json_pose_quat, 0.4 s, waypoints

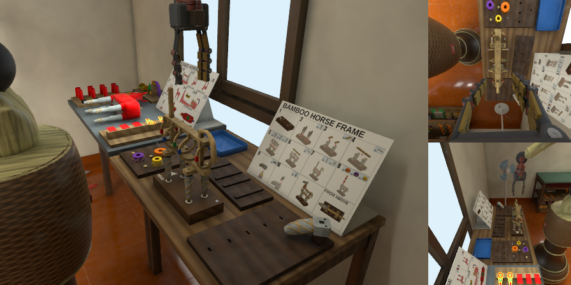R 498 -65 1131, 1 -5 -100, 100 9 0, 66. Base. Camera 109 -818 1320, 48 77 -42, 86 -52 2
{"arm": {"position": [0.498, -0.065, 1.131], "rotation": [0.018, 0.676, 0.737, -0.015], "gripper": 0.066}, "base": [0.000, 0.000, 0.000]}

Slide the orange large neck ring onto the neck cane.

{"arm": {"position": [0.509, 0.087, 1.115], "rotation": [0.010, 0.611, 0.791, -0.013]}}
